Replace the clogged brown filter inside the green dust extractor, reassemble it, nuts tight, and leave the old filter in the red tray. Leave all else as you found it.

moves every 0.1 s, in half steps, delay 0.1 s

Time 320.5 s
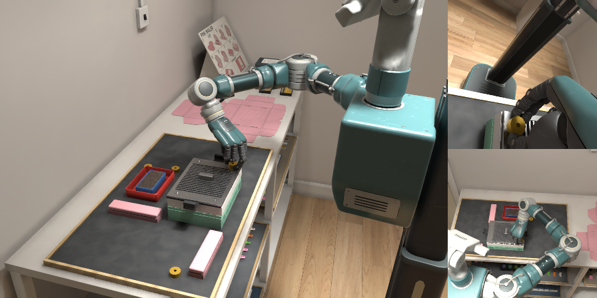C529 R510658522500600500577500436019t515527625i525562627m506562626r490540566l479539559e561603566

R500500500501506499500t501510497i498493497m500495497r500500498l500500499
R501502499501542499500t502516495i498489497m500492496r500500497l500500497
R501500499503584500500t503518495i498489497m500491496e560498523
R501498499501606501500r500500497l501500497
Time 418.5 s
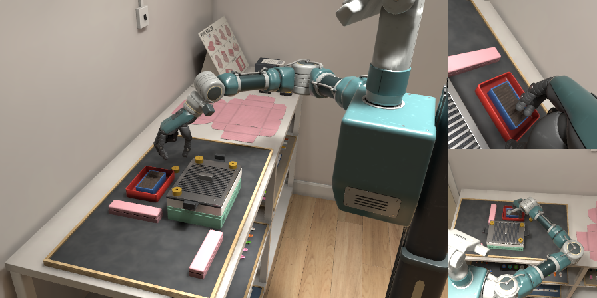C529 R467657533500600500401500485041t515519624i523575625m506574625r490540566l478539559e567608567

R492562571500522500500
R496556554500516500500
R496544534501510501500
R498532518501506501500
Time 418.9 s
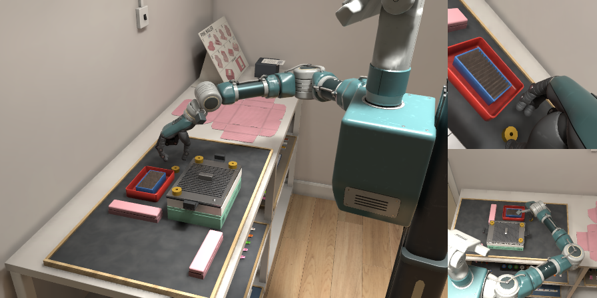C529 R465670548500600500400500500041t515519624i523575625m506575625r490540566l478539559e569613567

R500518506
hold
hold
hold
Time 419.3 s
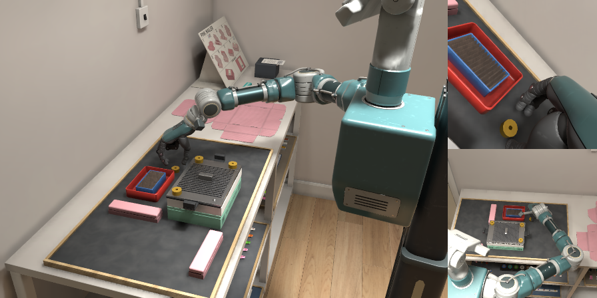C529 R465673550500600500400500502041t515519624i523575625m506575625r490540566l478539559e569614567

hold
hold
R500496497
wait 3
R502506496
R502512496
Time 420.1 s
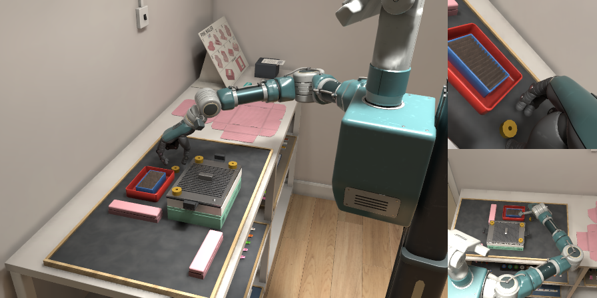C529 R464673550500600500400500502041t515519624i523575625m506575625r490540566l478539559e569614567

R503518497
R503520497t500503500i500498500m500498500
R503518497i501500500m500499500
R500514497500502500500t501508499i500497500m500497499r500500499l500500499
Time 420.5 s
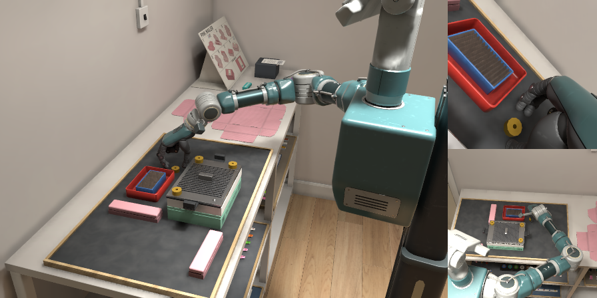C529 R465677550500600500400500502038t515520624i523574625m506574625r490540566l478539559e569616566

Rt500501500i500501500m500501500r499500500l500500501
Rt500506499i500497500m500497500r500500499l501500500
Rt499497501i500499501m500499501r500500501l501500501
Rt500503500i500496500m500496500
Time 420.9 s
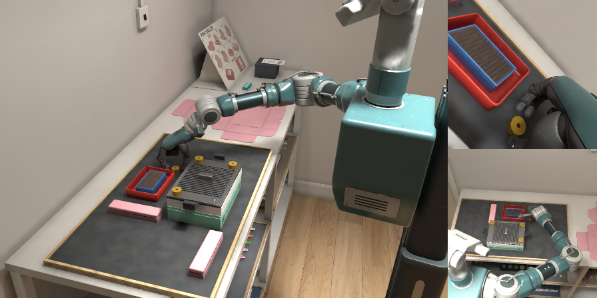C529 R465678550500600500400500503032t515525624i524572625m506572625r490540565l479539559e569617566

Rt500503500i500495500m500496500
Rt500505500i500494500m500495500
Rt500504500m500496500
Rt500503500i500495500m500495500
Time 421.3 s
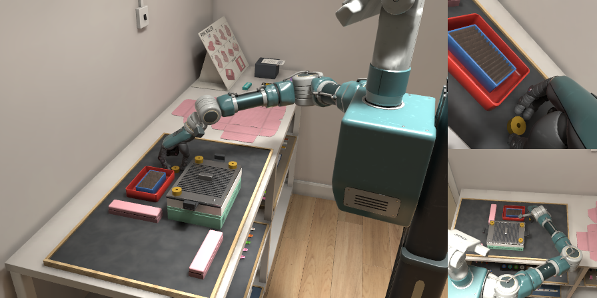C529 R465678550500600500400500503024t515528624i524567625m506567625r490540566l479539560e569617566

Rt500504500i500494500m500495500
Rt500499500i500499500m500495500
Rt500506498i500498499m500499499r500500499l500500499
Rt501513496i499495498m500497498r500500497l500500498
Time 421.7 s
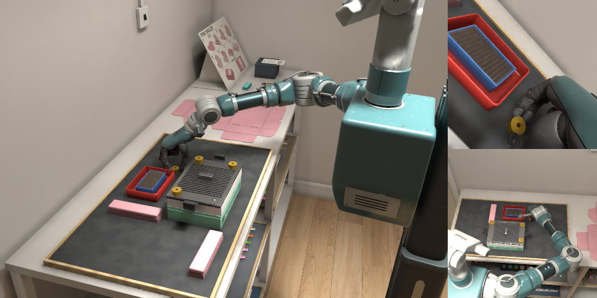C529 R465678550500600500400500503020t515528625i524563626m506563626r490540566l479539560e569617566

Rt501517495i499494498m500496497l500500497
R501496499t501514496i499493498m499494498r500500497
R500488497i499492498m499493498r500500497l501501497
R500478497t502514496r500500497
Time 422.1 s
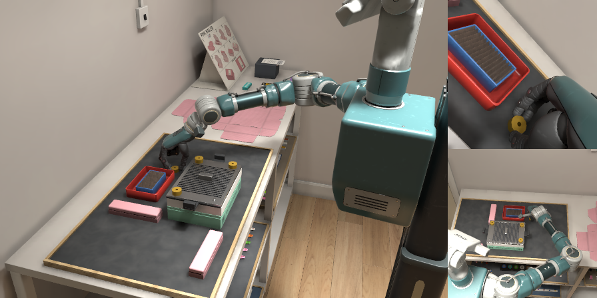C529 R465678550500600500400500503018t515531624i524564625m506564625r490540563l479539557e569616566

R502470496m500493497r500500497l501501498
R503472497t502515496r500500497l500500498
Rl500500498
Rt501516495i498492497r500501497l500500498
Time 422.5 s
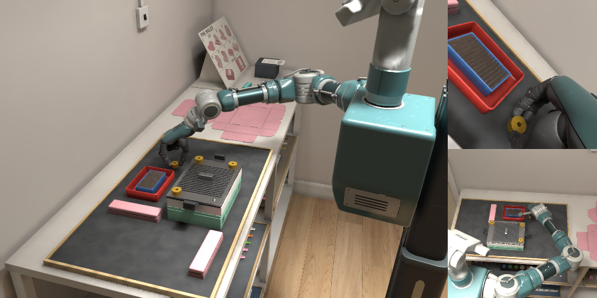C529 R465673550500600500400500503018t515530624i524563625m506563625r491540559l479540554e569615567

Rl500501498
R500498497
R502492493500494500500e499490501
R506482486500486500500r499501499l500501499
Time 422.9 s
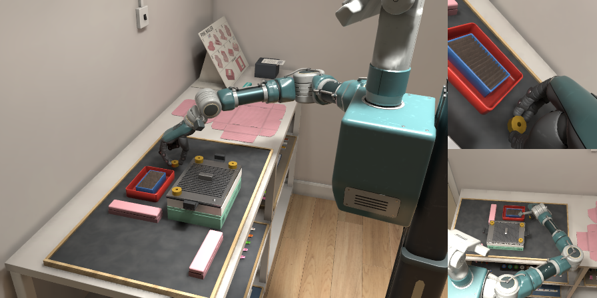C529 R465673549500600500400500502018t515531624i523563625m506563625r491541557l479541552e569614567

R512470478500474500500
R515460469500462500500
R518450458500450500500r500502499
R523440448500440500500
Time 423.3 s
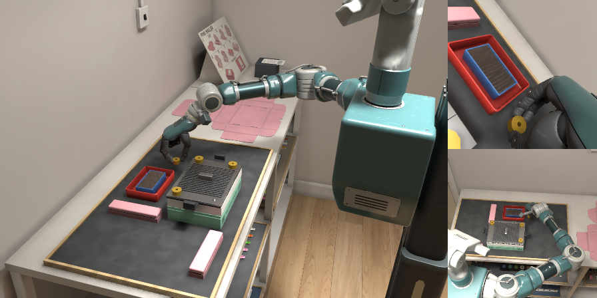C529 R467666544500600500402500479018t515531624i523563625m506563625r490542556l478542551e570611568

R527438444500432500500
R527440444500428500500
R526448443500428500500
R526460440500428497500e464494488
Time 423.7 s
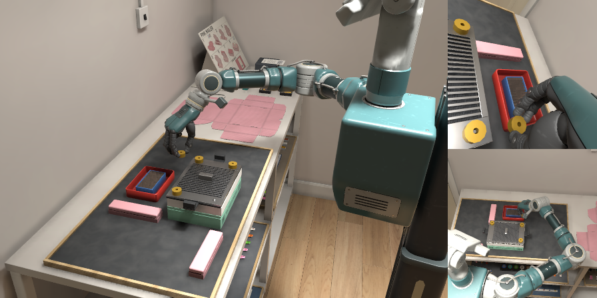C529 R472653533499600501425500434018t515531624i523563625m506563625r490543555l478542551e568609567

R527476439500426497500e458494485
R529486440499424499500
R529494440500424500500
R529496440501426499500
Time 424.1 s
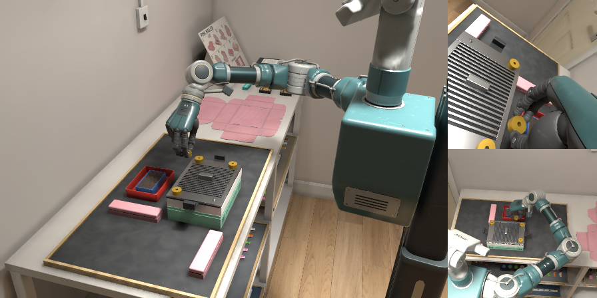C529 R478649520500600500471500404018t515531624i523563625m506563625r490543555l478542551e558609563

R527496439501426499500
R526496440499426499500e444498467
R527498441499426499500
R527500441501426499500
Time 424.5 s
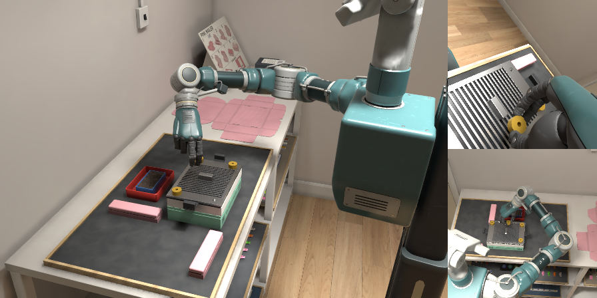C529 R483648509500600500520500402018t515531624i523564625m506563625r490543555l478542551e550609559

R529502440501426499500
R529504440501426499500e448496456
R526504443500430500500e450472459
R524504447500434500500e457454463
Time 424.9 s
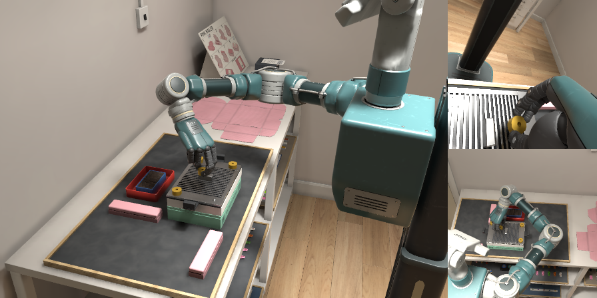C529 R490649495500600500574500433018t515531624i523564625m506563625r490543555l478542551e536607548

R524506453500440500500e459448462
R520506457501448499500e463448464
R517506462500456497500e468464467
R514508468499462499500
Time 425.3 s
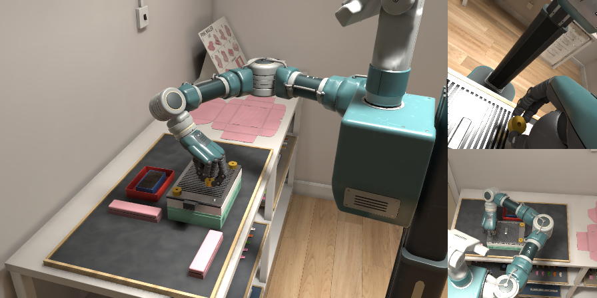C529 R494650485500600501596500471018t515531624i523564625m506563625r490543555l478542551e528597540

R512514475500470500500
R510516482500478500500
R506514486500486500500
R503512492
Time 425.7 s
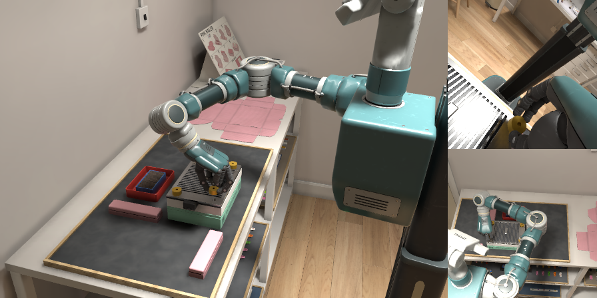C529 R496653481500600500599500490018t515531624i523564625m506563625r490543555l478542551e526598536

R502508496500498500500
hold
hold
hold
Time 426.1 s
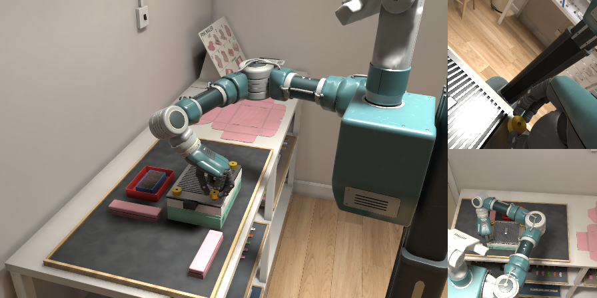C529 R497655480500600500600500493018t515531624i523563625m506563625r490543555l478542551e525599535

R503502497
R503504497
R503506497
R502508496
R502508496
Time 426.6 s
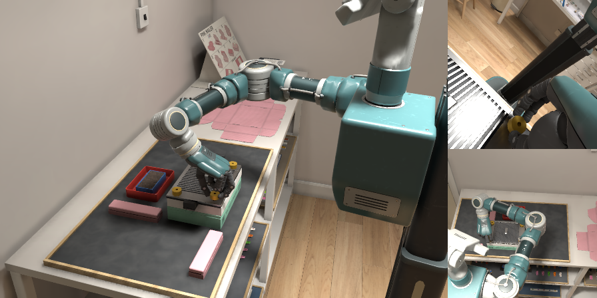C529 R497656480500600500600500493018t515531624i523563625m506563625r490543555l478542551e525600535

R500506497
R501506499
hold
R503502497
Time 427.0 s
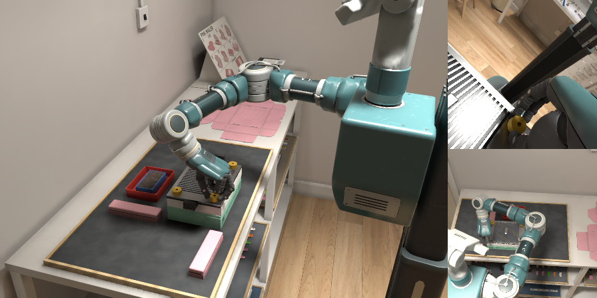C529 R497657480500600500600500493018t515530624i523563625m506563624r490543555l478542551e525601535

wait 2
R503500497501550501500e518468527
R504500496501600501500
R506500497499618501500
R504498496499618501500
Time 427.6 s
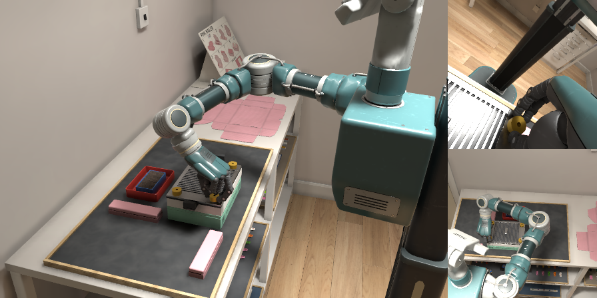C529 R497657480499600501591501458018t515530624i523563625m506563624r490543555l478542551e530597541

R503498494500620500500
R503500494500618500500
R503498494499610501500
R502498493499602501500
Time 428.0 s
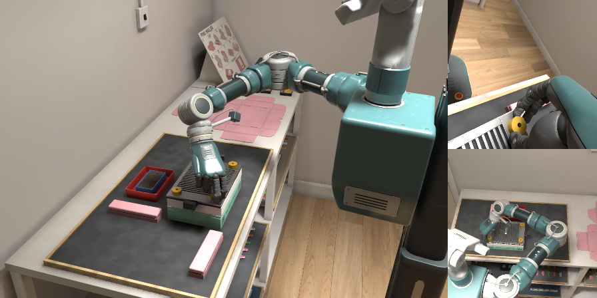C529 R497657480500600501525501403018t514530624i523562625m506563624r490543555l478542551e546599557

R502498493499588501500e538400514
R500498494500572503500
R499498496501564501500t504518495i499495499
R499498496500560500500e510466499
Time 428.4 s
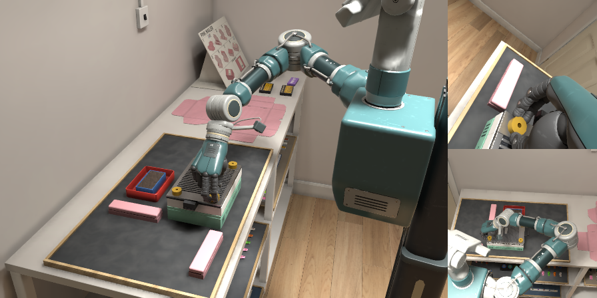C529 R497657480500600501460501408018t513529624i523562625m506562624r490543555l478542551e554583561

R499498496500558500500e507496504
R499498496500560503500
R499498496501562504500
R497498497501564501500
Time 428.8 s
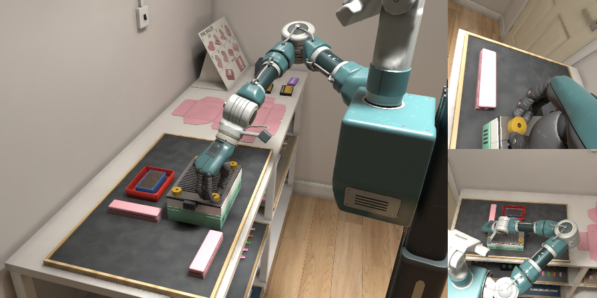C529 R497657480501600500421501439018t514530624i523562625m506563624r490543555l478542551e556581561

R497498497501574501500
R500498497501590501500
R500498497501604501500e428522455
R500500497503614503500i499493498
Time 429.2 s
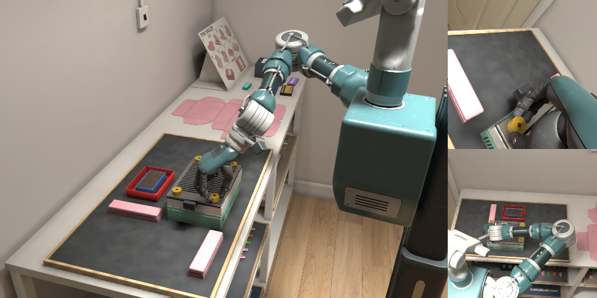C529 R497657480501600499400501495018t514530624i523563625m506563625r490543555l478542551e545587556

R500500497503604503500e414518427
R500500497503572503500
R500500497503534500500t502510498i499495499m500496499
R500498497503500500500t501502500i500499500m500499500
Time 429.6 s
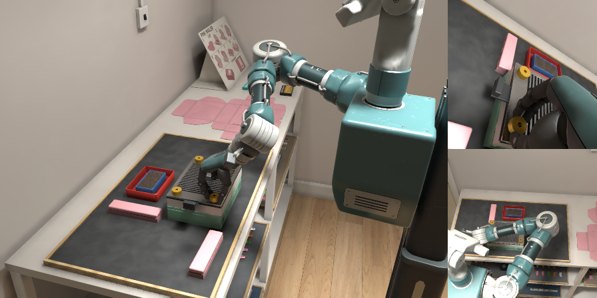C529 R497657480499600500417500555018t514531624i523563625m506564625r490543555l478542551e533590545

R500496497501464499500t500499500i500501500m500501500
R499496499501422499500t500499500i500502500m500501500e562480557
R499494499501396499500t500498500i500502500m500502500
R500494500500390500500t500498500i500503500m500503500e594482568
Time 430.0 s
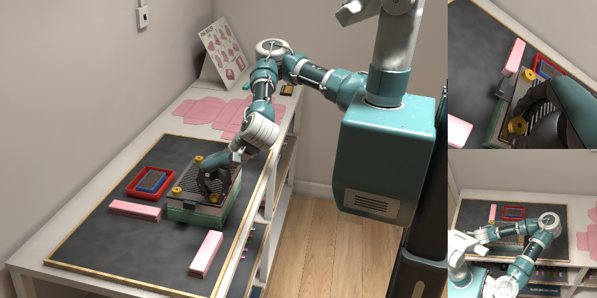C529 R497657480501600500402501520022t514528625i523565626m506565625r490543555l478542551e544587554

R499496499500396500500t500493500i500507500m500507500r500498502l500499502
R497498497500414500500t500492500i500508500m500507500r500499503l500499503e549464523
R499500496500430500500t501494500m500506500r500498507l501498506
R502498496500438500500r500500505l500499504
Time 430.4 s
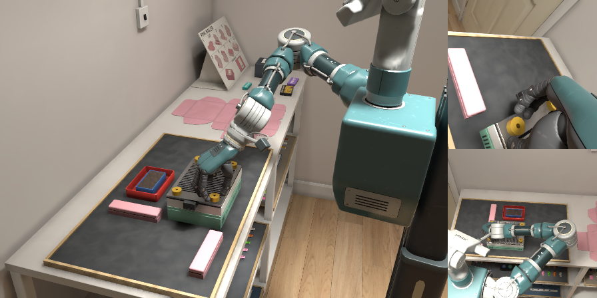C529 R497656480501600501413501451036t514521625i524572626m506572625r490542558l478541553e555580560

R503498497499440499500r500499503
R501498499497440500500r500500502l500500502
R500500497499442501500r500500502e498532507
R502500496500442500500r500500502e497570514
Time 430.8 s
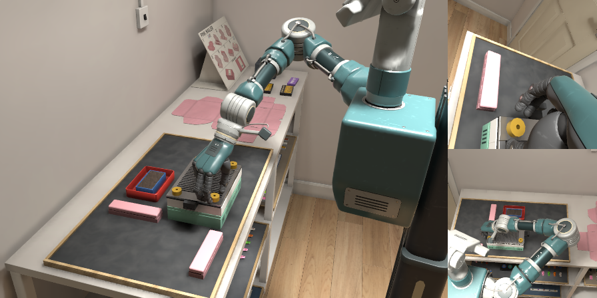C529 R497656480500600500438501421039t515520625i524574626m506574625r490541562l478540557e556577560

R504500496500440500500r500500502l500500502e494588511
R504500496500424500500e482606501
R504502499500408500500e462598481
R501502499500394500500r500499501l501499501
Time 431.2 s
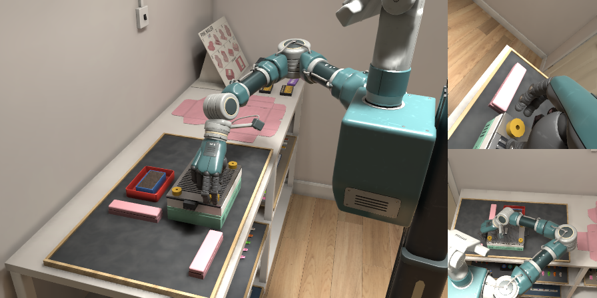C529 R497656480500600500490500400040t515519625i524574626m506574625r490541565l478540559e551600560

R500500500500386500500t500501500i500499500
R500502497501380499500t500506500i500494500m500495500e417504433
R500504497503380500500
R501504499503380500500t500505500i500494500m500495500
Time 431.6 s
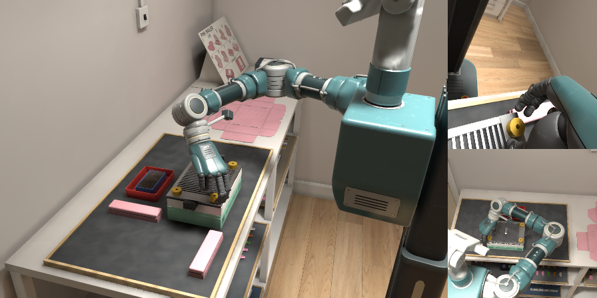C529 R497657480500600499569500428034t515522625i524571626m506572625r490540566l479539560e535604547

R500504500503380500500t500505500i500494500m500495500e437480425
R500502500503412500500t500505500i500494500m500495500e453458445
R500500500504460502500t500499500i500494500m500495500
Rt500498500i500499500m500495500
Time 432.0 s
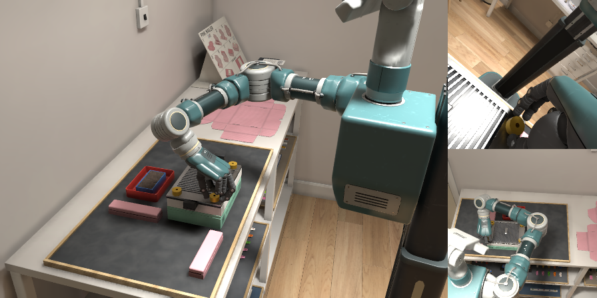C529 R497658480500600499600500491023t515527625i524564626m506566625r490540566l479539560e525599536

Rm500495500
Ri500500499m500495500
Rt500504499i500497499m500500499
R500502497500500500500t500509498i499495499m500498498r500500499l500500498
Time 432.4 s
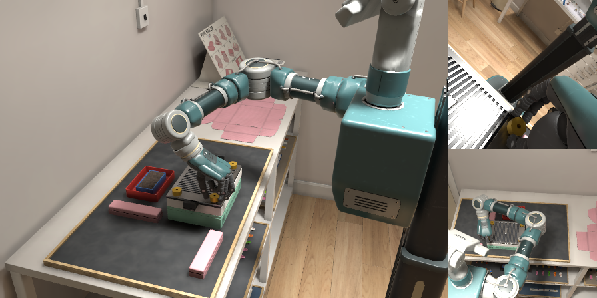C529 R498657480500600500600500493022t515525625i524563625m506562626r490540566l479539560e525599536

Rt501510498i499494499m500497498r500500497l501500497
R500502497m500496499
Rt501510497i499494498m500495498r500500497l501500497
Rt501511497i499493498m500494498r500500497
Rt501513497i499492498l500500497
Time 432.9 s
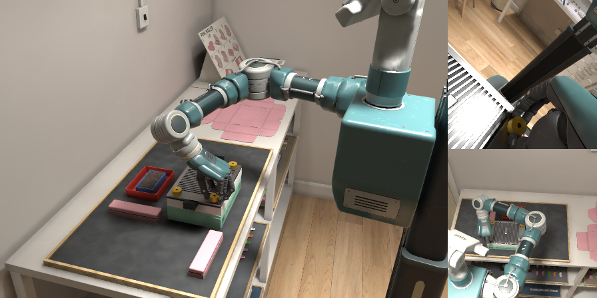C529 R497658480500600500600500493019t515528624i524562625m506562625r490540562l479539556e525599536

R500500497500512500500t502516496i499491497m500493497r500500497
R500500497501554501500m500492497l500500498
R500500497501596501500r500501497l500501498e544508555
R500500497499616501500i498491497e559502571
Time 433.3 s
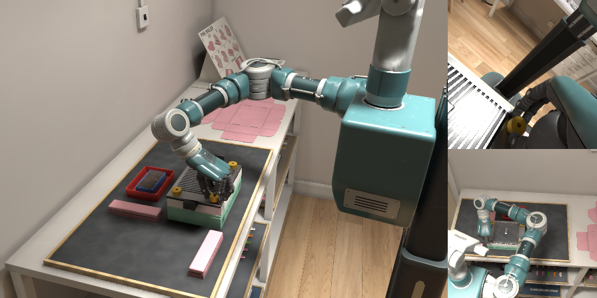C529 R497658480500600501594501466018t515528624i525561625m506562625r491540559l479539554e530600542

R500502497499620501500
R500500497500620500500r499501499l500501499e580498573
R502500496500616500500
R502500496500608503500
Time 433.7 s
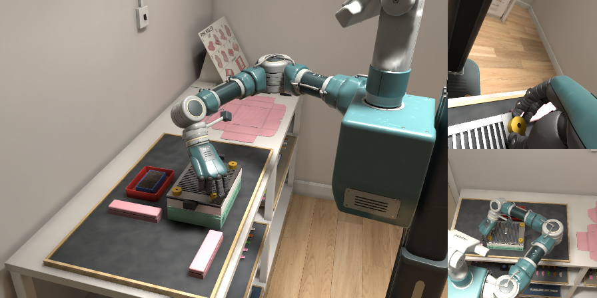C529 R497658480500600501533501406018t515528624i524561625m507561625r490541557l479540552e546599557

R502498496500600503500m499493497r500501499l500501499e560450537
R502498496499588501500
R499498496499572501500
R499498496500562500500e514458503
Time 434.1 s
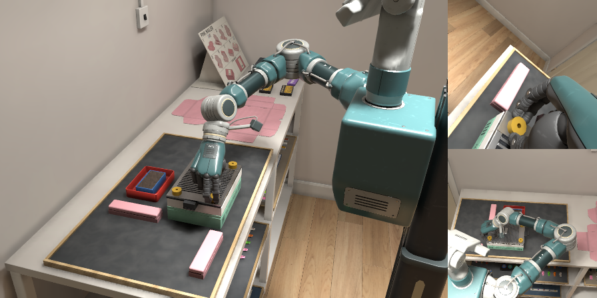C529 R497658480500600500464500407018t515528624i524561625m506561625r490542556l478541551e555589562

R499498496501560501500e507452499
R500500497501560501500t502515496i498493498m500495498r500501499e502462493
R500498497500562500500t502513497m500496499
R499498499500564500500t502515496
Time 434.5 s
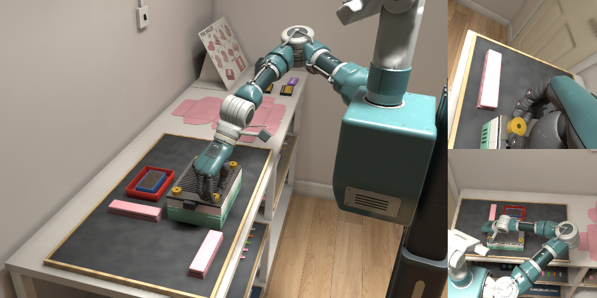C529 R497658480500600500427500432018t515528624i524561625m506561625r490542556l478542551e556582561

R499500499501564501500t502517495i499491497m500494498
R500500497501578501500
R500500497501594501500e443526469
R501500499501606501500t503517495
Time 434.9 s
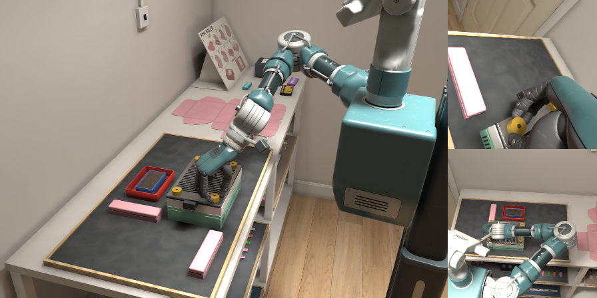C529 R497658480500600500404501471018t515528624i524560625m506561625r490543556l478542551e552587560

R502502496501614501500e407520431
R502502496501600501500
R502500496501564501500
Rt502509498i499496499m500496499
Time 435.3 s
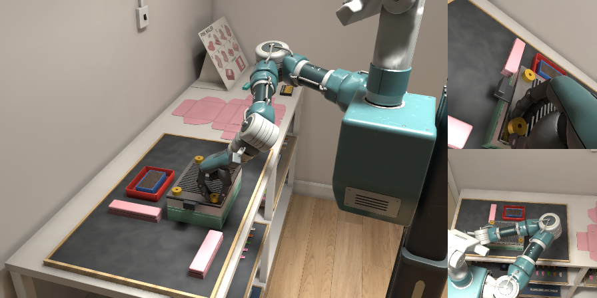C529 R497658480499600500414499551018t513528624i524560625m506562625r490543556l478542551e534592546

R503498497501494499500t501500500i500501500m500499500
R502496496502456496500t501499500m500501500e532484531
R500496497502416496500t501498500i500501500
R501494499501394499500t500498500i500502500m500502499e590478572
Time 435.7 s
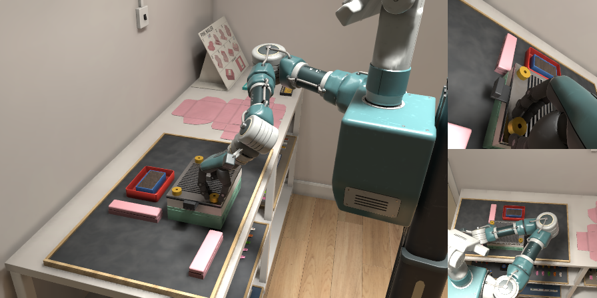C529 R497657480500600500407500535021t514526624i524561625m506563626r490543556l478542551e540590552

R501496499500392500500t500497500i500503500m500502500
R499498499500398500500t500492500i500510500m500510500r500499504l500499503e571470540
R499500499500416500500t500493500i500511500m500510500e546458520
R500500497499430499500t500496500r500498507l501498506
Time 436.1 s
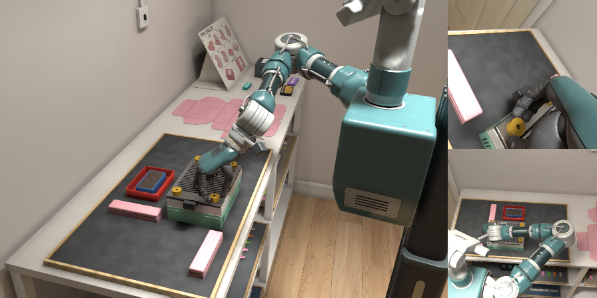C529 R497657480500600501405501467028t514523624i524565625m506567626r490542556l478541551e552586560

R502500496499436499500i499504500
R500498497499438499500r500500504l500500503
R501500499500440500500t501501500r500500502l500500502
R502500496500442500500r500500502l500500502e500548511
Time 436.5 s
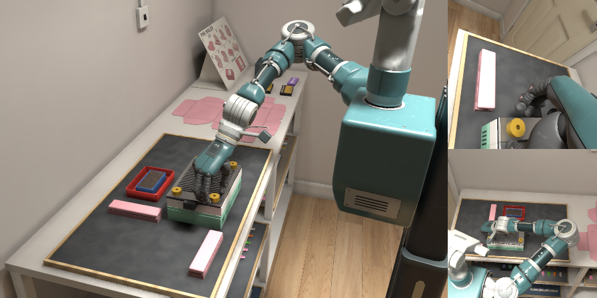C529 R497657480500600501437501422041t514519624i524574625m506574625r490541564l478540557e555578560

R504500496500442500500e498582516
R504500499500434500500r500500502e490598507
R503500497500416500500e475608491
R503502497499402499500
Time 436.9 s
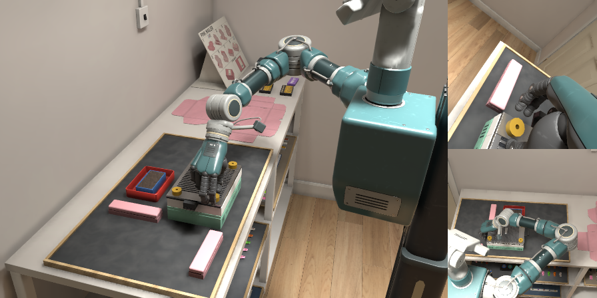C529 R497657480500600501480501402040t515519624i523574625m506574625r490541566l478539559e552598561

R501502499500390500500
R500500500500382500500t500503500i500497500m500497500
R500502497501380499500t500505500i500495500m500495500e416504428
R500502497503380500500t500505500i500495500
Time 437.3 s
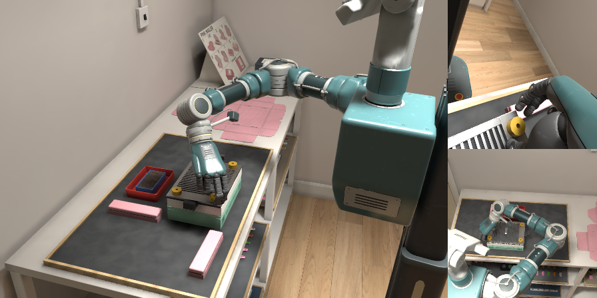C529 R497657480500600499559499419037t515521624i523573625m506573625r490541566l478539559e537605549

R501502499503380500500t500504500i500495500m500495500e431490424
R500502500503388500500t500504500i500495500m500495500e443466430
R500502500504430502500t500504500i500495500m500495500e464460457
Rt500504500i500495500m500495500
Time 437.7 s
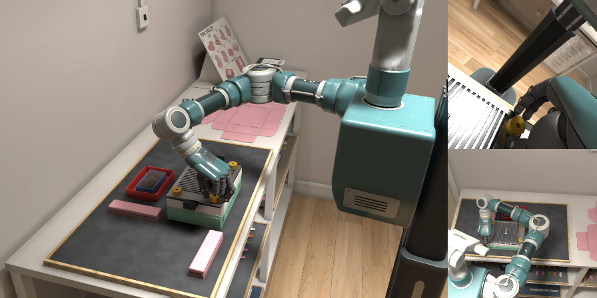C529 R497658480500600499598499482027t515525624i523567625m506567625r490541566l478539559e527602537

R501500501503496500500t500504500i500495500m500495500
Rt500499500i500499500m500495500
Rt501503499i500497499m500499499
R500500497500508500500t501510497i499495498m500496498r500500498l501500499
